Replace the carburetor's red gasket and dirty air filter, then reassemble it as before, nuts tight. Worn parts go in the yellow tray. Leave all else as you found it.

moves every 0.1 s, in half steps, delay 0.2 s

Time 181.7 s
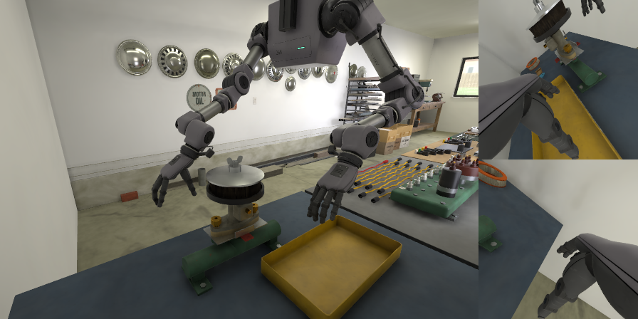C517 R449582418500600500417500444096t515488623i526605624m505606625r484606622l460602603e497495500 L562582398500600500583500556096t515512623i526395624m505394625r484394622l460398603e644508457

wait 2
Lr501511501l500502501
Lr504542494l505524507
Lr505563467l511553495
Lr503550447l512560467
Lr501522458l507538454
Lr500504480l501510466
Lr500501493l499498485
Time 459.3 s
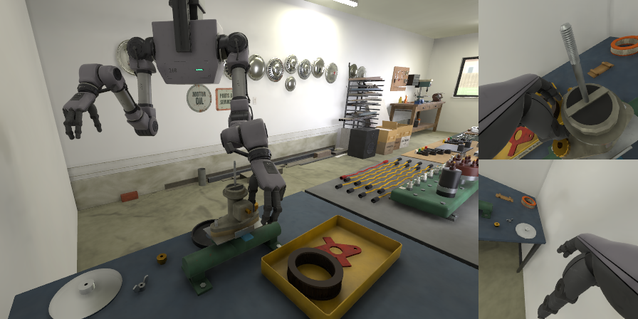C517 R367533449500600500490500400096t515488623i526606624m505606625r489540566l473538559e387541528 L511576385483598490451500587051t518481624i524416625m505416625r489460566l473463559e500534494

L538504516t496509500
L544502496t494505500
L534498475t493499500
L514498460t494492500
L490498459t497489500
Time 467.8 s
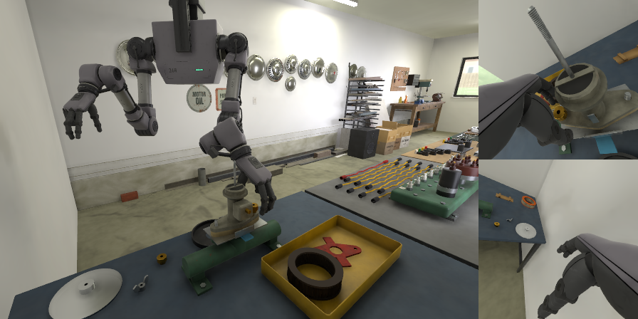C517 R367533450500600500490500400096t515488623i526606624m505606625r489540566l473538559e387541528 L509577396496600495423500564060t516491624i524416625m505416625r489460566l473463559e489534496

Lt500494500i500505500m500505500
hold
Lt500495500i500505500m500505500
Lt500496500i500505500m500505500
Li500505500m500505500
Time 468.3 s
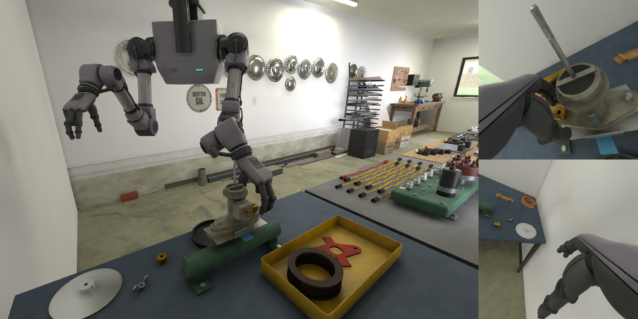C517 R367533450500600500490500400096t515488623i526606624m505606625r489540566l473538559e387541528 L509577396496600495423500564050t515485624i523420625m505420625r489460566l473463559e489534496

Lt500497500i500505500m500505500
Lt500497500i500505500m500505500
Lt500497500i500505500m500505500
Lt500497500i500505500m500505500
Lt500496500i500505500m500505500
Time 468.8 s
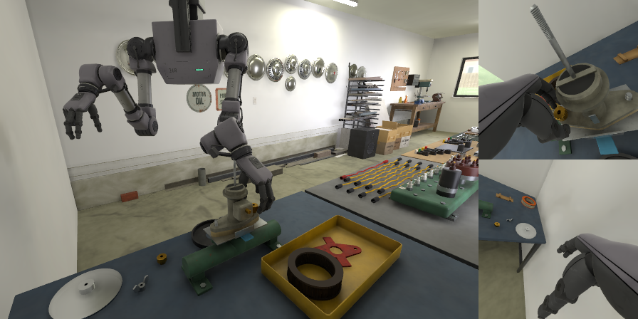C517 R367533450500600500490500400096t515488623i526606624m505606625r489540566l473538559e387541528 L509577396496600495423500564039t515481624i523427625m505427625r489460566l473463559e489534496

Li500505500m500505500
Lt500496500i500505500m500505500
Lt500496500i500505500m500505500
Lt500496500i500499500m500502500
Lt500496501i500499500m500499500
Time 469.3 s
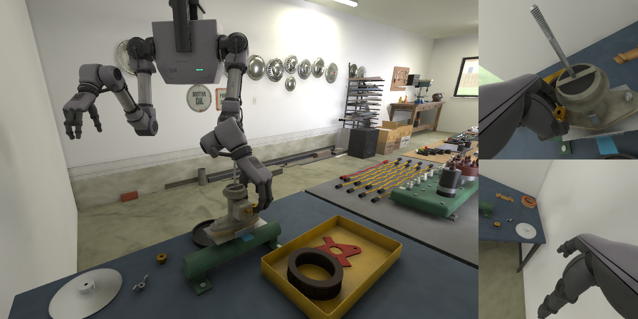C517 R367533450500600500490500400096t515488623i526606624m505606625r489540566l473538559e387541528 L509577396496600495423500564027t515476624i522434625m505435625r489460566l473463559e489534496

Lt500496501
Lt500495500
hold
Lt501481494i499510497m500510496r500500499l500500499
Lt504465484i498520493m500518491r500500497l500500498
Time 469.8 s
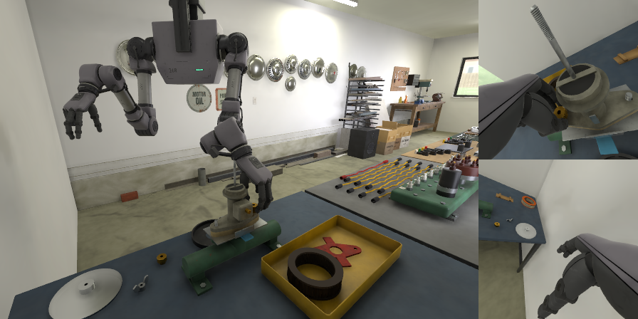C517 R367533450500600500490500400096t515488623i526606624m505606625r489540566l473538559e387541528 L509577396496600495423500564022t515471625i522433626m505435626r489460566l473463559e489534496

Lt507454473i498526489m500524487l500500497
Lt507455474m500522488r500500497
Li498526489r500500497l500500498
Ll500500498
Lr500500497l500500498
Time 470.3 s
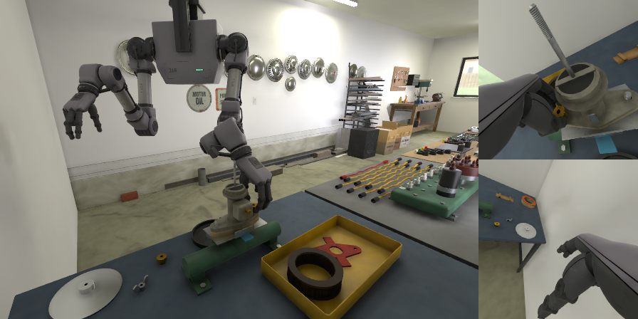C517 R367533450500600500490500400096t515488623i526606624m505606625r489540566l473538559e387541528 L509578396496600495423500564016t515467624i522435625m505437624r489460562l473463556e489534496

hold
Lr500499497l500499498
hold
L502498500500508500500
L502500498500524500500m500523489r500499499l500499498
L502500498500536500500
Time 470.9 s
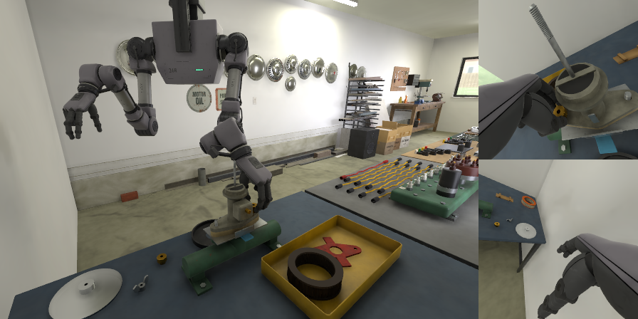C517 R367533450500600500490500400096t515488623i526606624m505606625r489540566l473538559e387541528 L509578396496600495423500564016t515467624i522435625m505437624r488459558l473462553e489534496

L502498498500540500500
L502498498500540500500r500499499l500499499
L502500498500540500500
L500500498498540500500
L500498498498540500500
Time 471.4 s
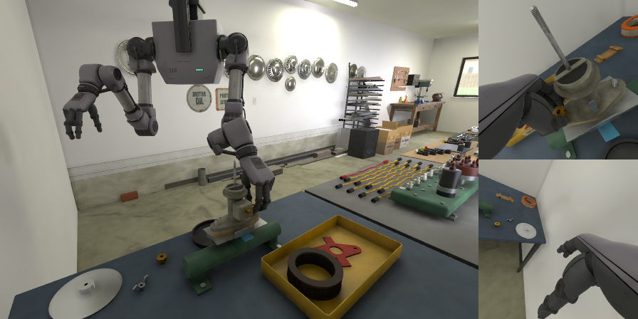C517 R367533450500600500490500400096t515488623i526606624m505606625r489540566l473538559e387541528 L509578396495600497445500583016t515468624i522435625m505437625r488458556l472461551e494536499

L500500498500540500500
L500500498500540500500
L500498498500532500500
L500498498500516502500
hold
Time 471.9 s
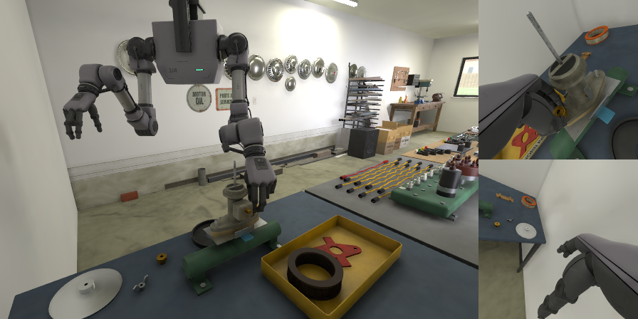C517 R367533450500600500490500400096t515488623i526606624m505606625r489540566l473538559e387541528 L509578396495600499478500598016t515468624i522435625m505437625r488457556l472460550e501537501

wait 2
Lt503475490i499513496m500512495
Lt500499500i500501500m500501500
Lt500501500i500499500m500499500
L498500498
Lt500499499i500499499
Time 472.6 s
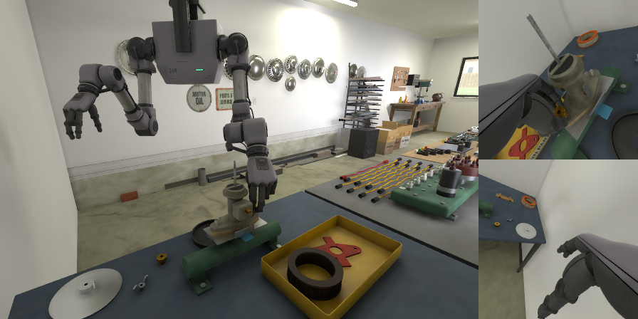C517 R367533450500600500490500400096t515488623i526606624m505606625r489540566l473538559e387541528 L510577396494600499485500599019t515470625i522434625m505437625r488457556l472460550e503537501

Lt500499500i500499500m500499500
Lt500503499i500495500m500495500
Lt500509499i501492500m500490499r500502505l500501504
Lt500513499i501490500m500488499r500503506l501503505
Lt500512500i501489500m500489500r500502507l501502506
Lt500510501i501489501m500490501r500501505l500501505
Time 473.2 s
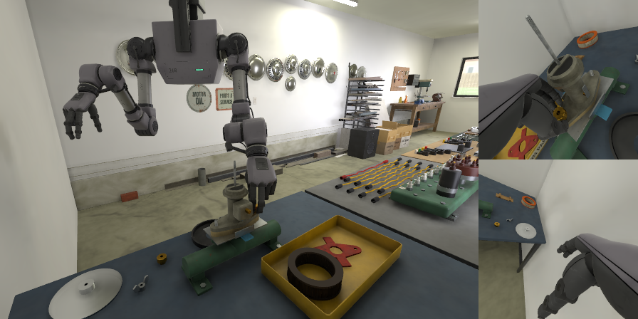C517 R367533450500600500490500400096t515488623i526606624m505606625r489540566l473538559e387541528 L509577396494600499485500599034t515477624i523427625m505428625r488459558l472461552e503537501

Lt500508501i501490500m500492501r500500504l500500504
Li500495500m500496500
Li500499500
Li500502500
hold
L502500498498492502500
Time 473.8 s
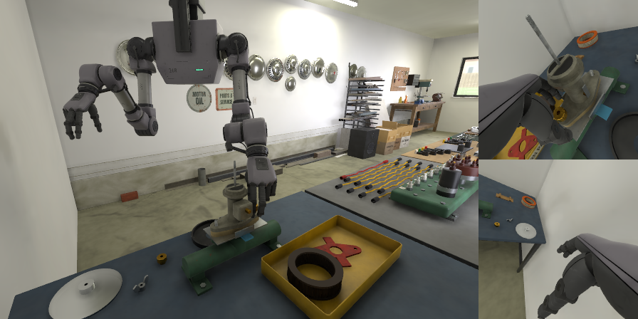C517 R367533450500600500490500400096t515488623i526606624m505606625r489540566l473538559e387541528 L509577396494600499485500599061t515491625i524414626m505416625r489460566l473463559e503537501

L503500494497480506500i500501500
L503500492497472510500
L503498490497468512500
L505500489495466513500
L505500491495468511500
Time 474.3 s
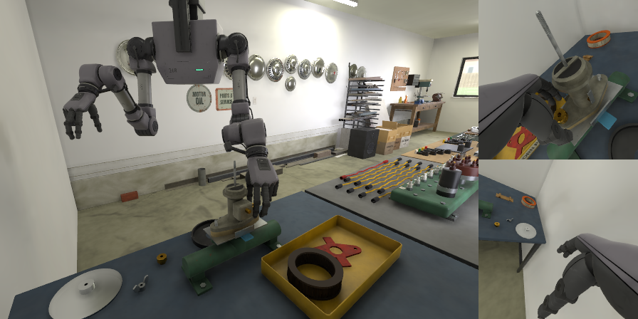C517 R367533450500600500490500400096t515488623i526606624m505606625r489540566l473538559e387541528 L510577394489599496470501595060t515491625i524416625m505416625r489460566l473463559e502537501

L505500491497476508500
L507500487498488504500
L519500488
L531500493
L539500490
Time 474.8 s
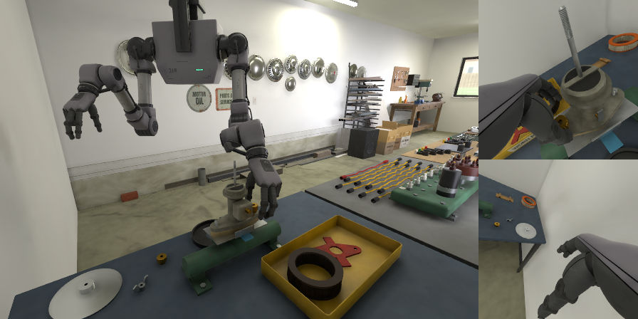C517 R367533450500600500490500400096t515488623i526606624m505606625r489540566l473538559e387541528 L511577391483598490451500587061t515491625i524416626m505416625r489460566l473463559e501536499

L536498474t499494500
L516496460t499491500
L494494456t500485500
L474494462t503480500
L461494476t508476500
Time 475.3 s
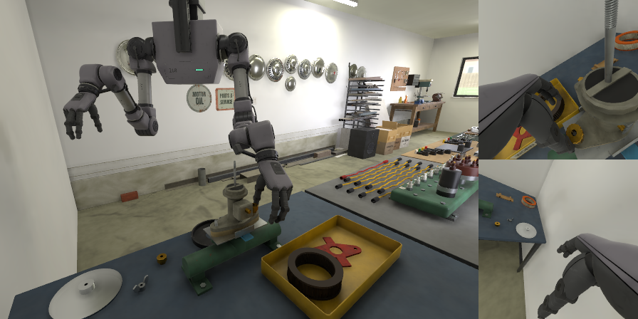C517 R367534450500600500490500400096t515488623i526606624m505606625r489540566l473538559e387541528 L517578388482598492451499587075t510505623i524416626m505416625r489460566l473463559e506534495

L461494492t514473500
L467494509t518472500
L482496518t522474500
L502496518t523478499
L518496504t523483499
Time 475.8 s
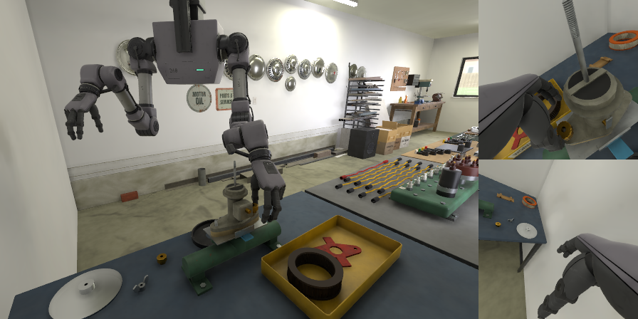C517 R368534450500600500490500400096t515488623i526606624m505606625r489540566l473538559e387541528 L513578390484598492453499588060t500491622i524416626m505416625r489460566l473463559e502534495

L529494485t522487499
L523492466t518488499
L509492449t514485499
L489490447t511480499
L467490451t511474498
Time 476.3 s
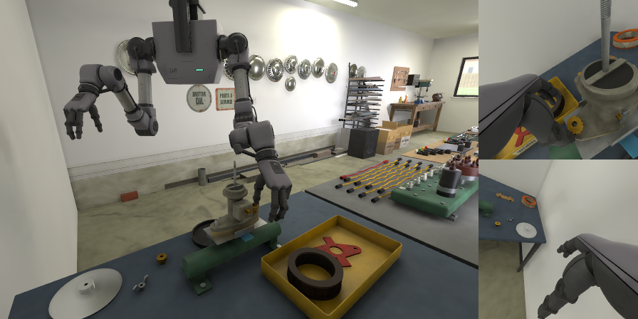C517 R367534451500600500490500400096t515488623i526606624m505606625r489540566l473538559e387541528 L518579390483598492452499588066t518496624i524416626m505416625r489460566l473463559e506535497

L454490466t513468498
L450492485t518465498
L458494502t523464497
L473494515t526465496
L485488512496490502500t525468496
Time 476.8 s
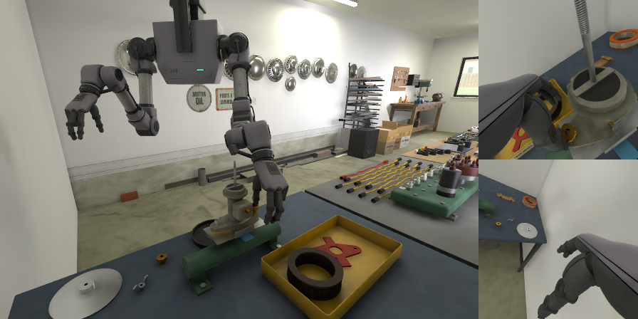C517 R368534450500600500490500400096t515488623i526606624m505606625r489540566l473538559e387541528 L514578389484598493454499589067t504497623i524416626m505416625r489460566l473463559e503534494

L486478499498484500500
L481472492500476498500
L477474492502468496500t518483496
L478478496503464492500t516484497
L489490507507464489500t507489498
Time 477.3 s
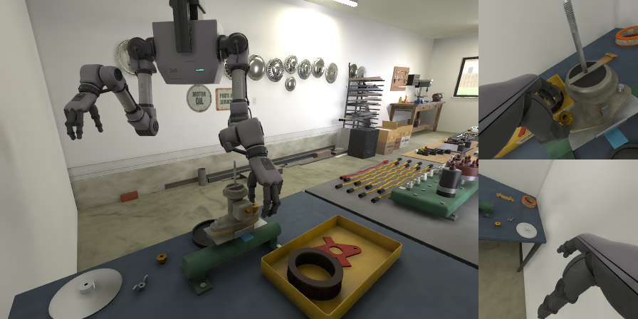C517 R367534450500600500490500400096t515488623i526606624m505606625r489540566l473538559e387541528 L512577394486599492444499583051t518482624i524416626m505416625r489460566l473463559e500536499

L492508519509468491500t492515503
L493518511507476493500t489522504
L496516502504484496500t487520502
hold
hold
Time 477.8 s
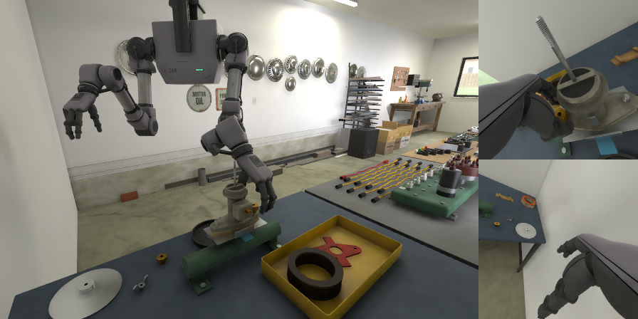C517 R367533450500600500490500400096t515488623i526606624m505606625r489540566l473538559e387541528 L509577395496600495424500565053t521484624i524416626m505416625r489460566l473463559e490534496

hold
Lt499501500
Lt499496500i500502500m500502500
Lt499493500i500505500m500505500
Lt500494500
Lt500495500i500505500m500505500
Lt500496500i500505500m500505500
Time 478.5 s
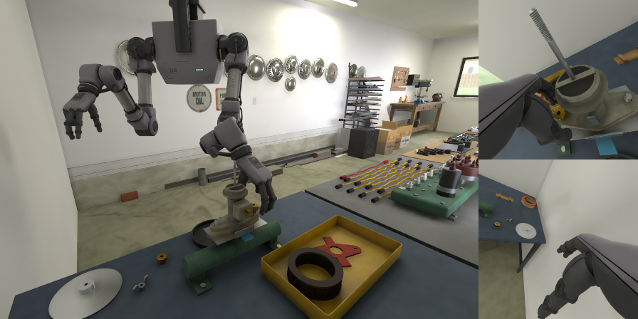C517 R367533450500600500490500400096t515488623i526606624m505606625r489540566l473538559e387541528 L509577396496600495423500564054t515487624i524418626m505418625r489460566l473463559e489534496

Li500505500m500505500
Lt500497500i500505500m500505500
Lt500497500i499505500m500505500
Lt500497500i499505500m500505500
Lt500497500i499506500m500505500
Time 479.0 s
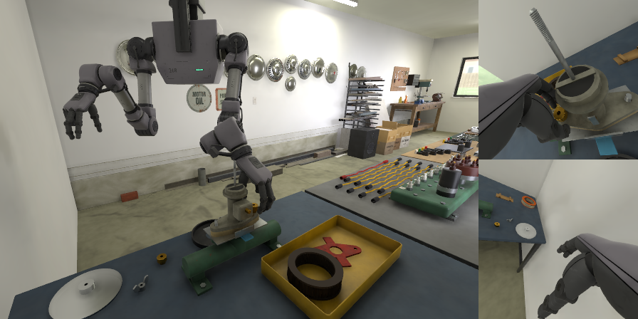C517 R367533450500600500490500400096t515488623i526606624m505606625r489540566l473538559e387541528 L509577396496600495423500564041t515481624i523426626m505426625r489460566l473463559e489534496

Lt500496500i499506500m500505500
Li499506500m500505500
Lt500496500i499506500m500505500
Lt500496500i499506500m500505500
Lt500496500i500501499m500499500
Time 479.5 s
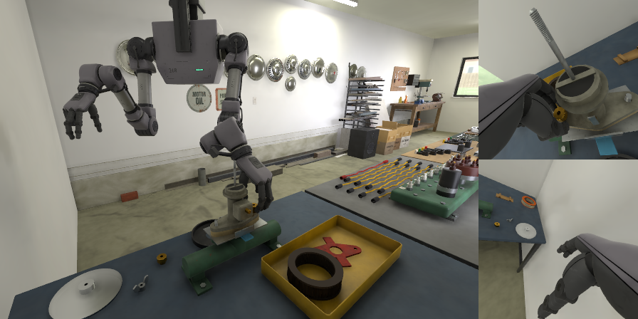C517 R367533450500600500490500400096t515488623i526606624m505606625r489540566l473538559e387541528 L509577396496600495423500564027t515476624i522434626m505434625r489460566l473463559e489534496

Lt500496500i500500499m500499500
L498502502t500501500i500503499m500501499
Lt502482495i499514496m500511496r500500499l500500499
Lt504465485i498523492m500520491r500500497l500500497
Lt506455476i498527488m500524488
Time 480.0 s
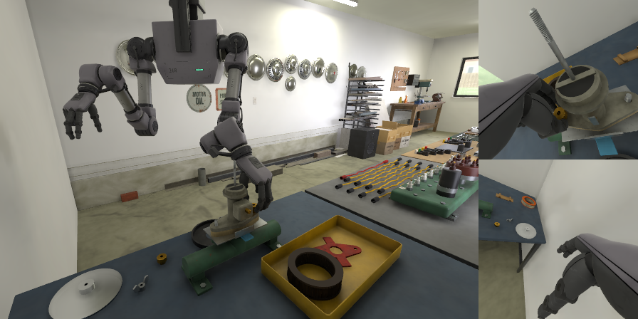C517 R367533450500600500490500400096t515488623i526606624m505606625r489540566l473538559e387541528 L509577396496600495423500564022t515472624i522436626m505435625r489460566l473463559e489534496

Lr500500497l500500497
Li498527488m500523488r500500497l500500498
Ll500500498
Lr500500497l500500498
hold
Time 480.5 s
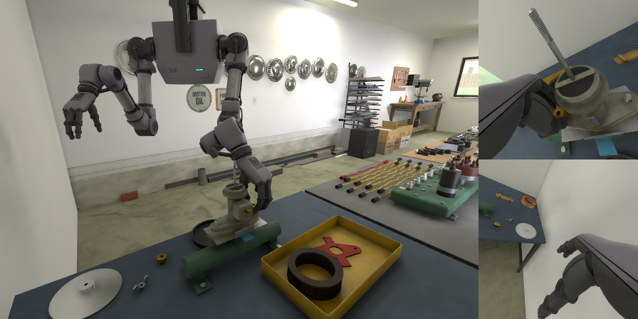C517 R367533450500600500490500400096t515488623i526606624m505606625r489540566l473538559e387541528 L509577395496600495423500564016t515469624i522439625m505437625r489460562l473463555e489534496

Lr500499497l500499498
hold
L500500502502506500500
L500500502502522500500r500499499l500499499
L500500502500536500500
